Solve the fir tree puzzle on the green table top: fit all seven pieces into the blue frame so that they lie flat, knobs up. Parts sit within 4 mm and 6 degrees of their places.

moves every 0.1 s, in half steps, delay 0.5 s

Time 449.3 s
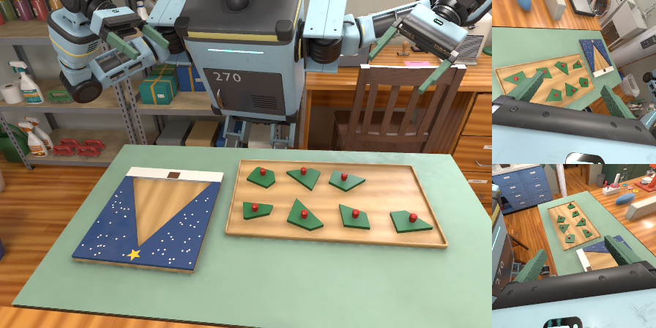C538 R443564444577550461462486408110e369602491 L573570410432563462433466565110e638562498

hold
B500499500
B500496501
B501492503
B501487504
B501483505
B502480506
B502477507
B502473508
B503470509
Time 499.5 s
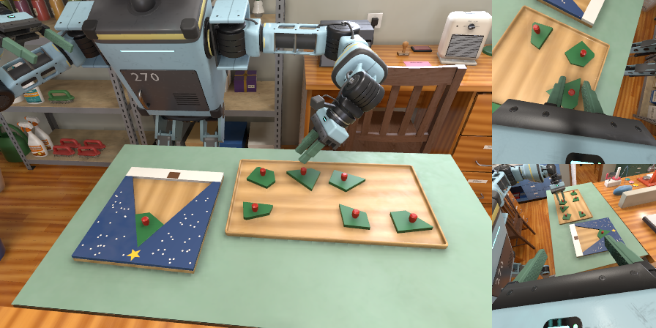C538 R384564445582550473477486404110e304602480 L533631423437578493491501600032e569583504

L500500500500498500500
hold
hold
hold
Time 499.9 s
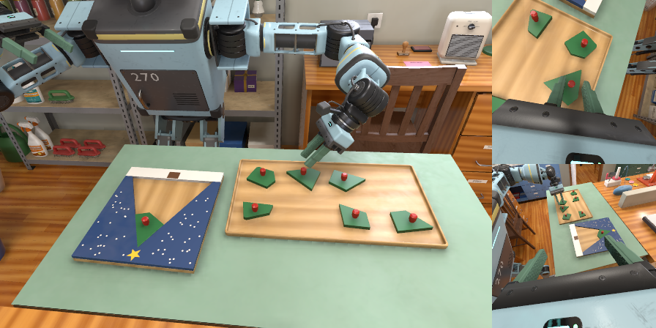C538 R384564445582550473477486404110e304602480 L534634424437578493490501600032e569583504

L496514499
L492528497
L490532497502500498500
L492528497
L496522499
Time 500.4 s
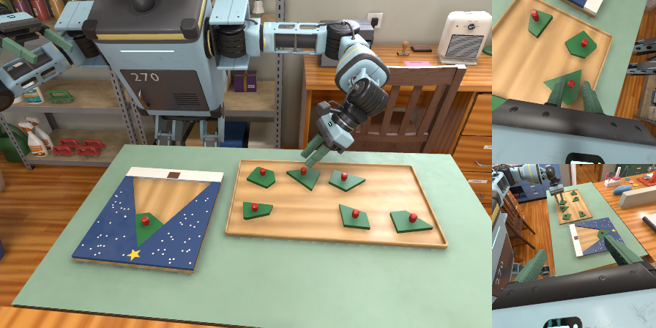C538 R384564445582550473477486404110e304602480 L534634424437578493490501599032e570583505

L498514500
L498508500
L498506500
hold
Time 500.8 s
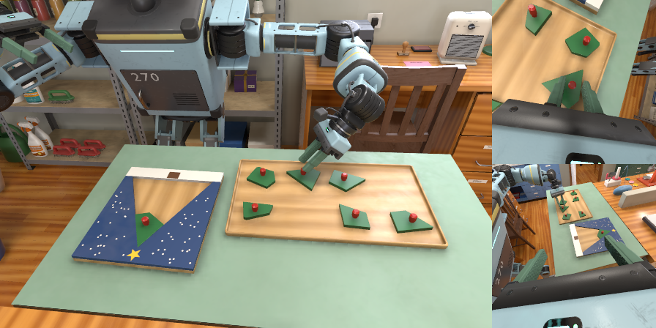C538 R384564445582550473477486404110e304602480 L533639423438578493490500599032e569584503

hold
L500500500500500500468
hold
hold
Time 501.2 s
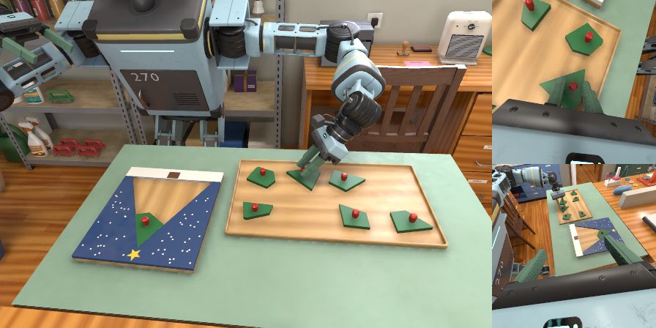C538 R384564445582550473477486404110e304602480 L532642423438578493489500599032e569584502

hold
L500498500
L500488500
L500476500
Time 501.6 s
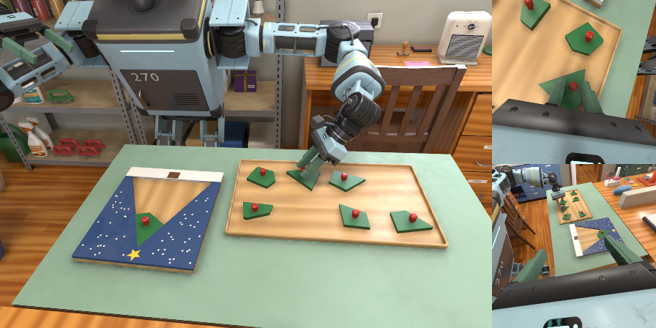C538 R384564445582550473477486404110e304602480 L532643423438578493489500599017e569584502

L500466500
L500460498
L500464498
L500474500
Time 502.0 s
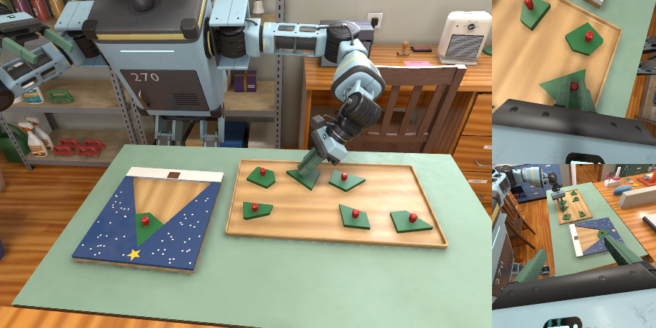C538 R384564445582550473477486404110e304602480 L532642423438578493489500599015e569584503

L500486500
hold
hold
L490488497500492500500
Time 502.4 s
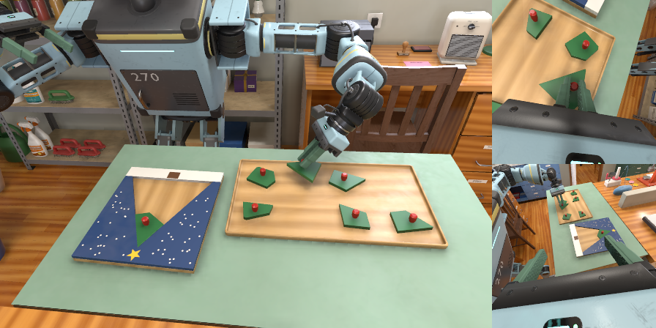C538 R384564445582550473477486404110e304602480 L532634423438578493489500599015e569583503

L477480495500484500500
L463480493498476500500
L452486488498470500500
L446492487500466502500
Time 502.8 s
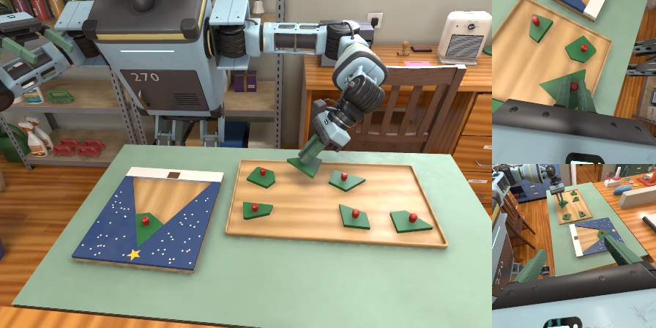C538 R384564445582550473477486404110e304602480 L532632423438578493490500599015e569583504

L446496487500464502500
L448498489500462500500
L448498489500462500500
L450500489500462500500
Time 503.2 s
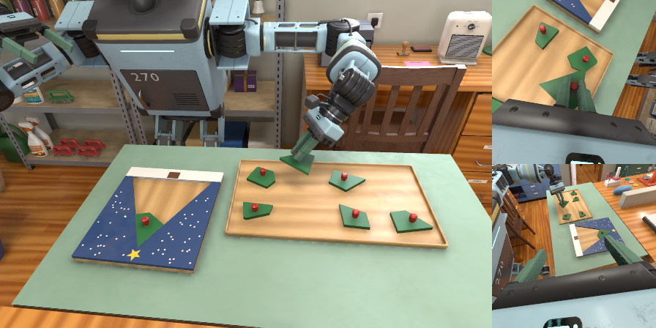C538 R384564445582550473477486404110e304602480 L524628422440578482473501596015e570581507

L450500489500462500500
L452500490500462502500
L454500490500462502500
L454500490500462500500
